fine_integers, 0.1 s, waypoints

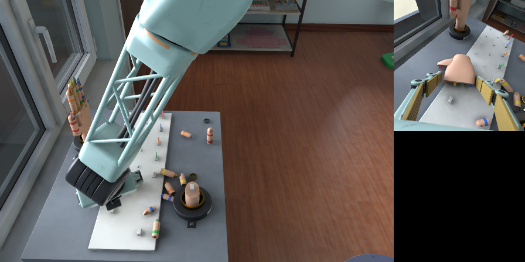R 989 -140 815, 19 -52 -83, -91 -42 6, 112. Base. Camera 741 404 1544, 1 -74 -67, -100 -2 1
98928,-14014,81468,22920,-14317,6423,11169,0,0,0

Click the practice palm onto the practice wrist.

98897,-14040,81502,22906,-14311,6497,7167,39,0,3
